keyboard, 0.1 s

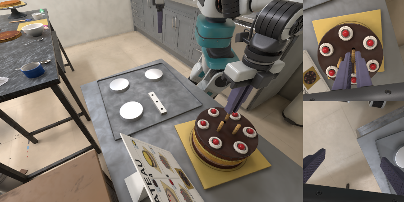R 43 327 1000, 0 100 0, -8 0 -100, 128. L 243 357 307, 0 100 1, 97 0 26, 10. Base. Camera 545, -3 71 70, 100 5 0

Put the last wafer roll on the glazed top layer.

L> d1 f4
